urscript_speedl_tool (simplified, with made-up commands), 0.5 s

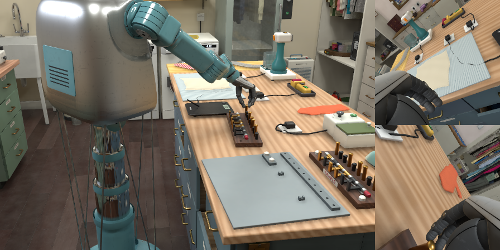R 264 561 1636, 9 98 -19, 96 -4 27, 9, tips 14 35 123, 24 61 125, 6 56 124. L -232 409 1930, 0 100 0, -84 0 -54, 60, tips 15 -9 125, 21 -84 126, 4 -85 125. Base. Camera 632, 0 37 93, 100 0 0

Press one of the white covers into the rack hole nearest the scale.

right: speedl(in_tool([-0.022, 0.004, -0.103, 0.00, 0.00, 0.00]), a=5)
right: rq_move(98)
right: set_thumb([0.002, -0.054, 0.003])
right: set_index([0.000, 0.050, 0.000])
right: set_middle([0.001, 0.053, 0.002])
left: speedl(in_tool([0.000, 0.000, 0.000, 0.00, 0.00, 0.00]), a=5)
left: rq_move(96)
left: set_thumb([0.000, 0.000, 0.000])
left: set_index([0.000, 0.000, 0.000])
left: set_middle([0.000, 0.000, 0.000])
set_base([0.000, 0.000, 0.000])
